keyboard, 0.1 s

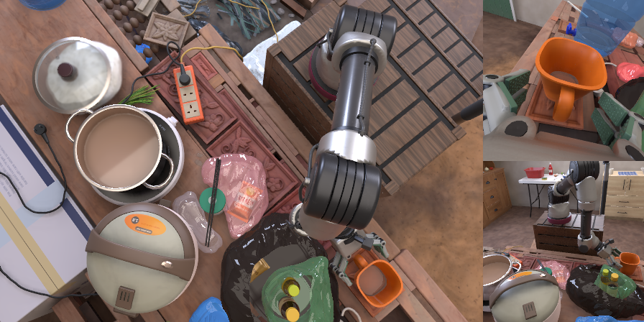R 321 1246 -85, 49 57 -66, -81 1 -59, 112. Camera 1308, -1 99 16, 100 1 0

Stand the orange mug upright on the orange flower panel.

> a2 r17 w2
